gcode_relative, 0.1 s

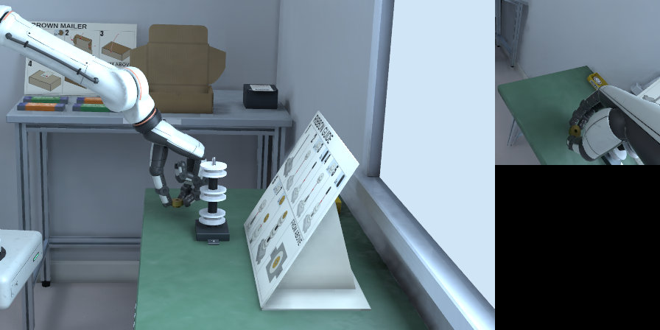R 522 71 44, -1 0 -100, 89 46 -1, 20, tips 21 44 176, 34 83 178, 9 87 177, -14 57 87, -30 57 78. Camera 697 -1702 621, -1 96 -27, 100 2 4

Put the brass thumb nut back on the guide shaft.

G91 G1 X4.5 Y-5.0 Z20.2 A0.0 B-0.1 C1.3 S4.7
M100 (thumb) 0.3 1.6 -0.5
M100 (middle) -0.4 -1.4 -0.1
M100 (ring) 0.1 0.5 -1.4
M100 (little) -0.4 0.5 -1.2
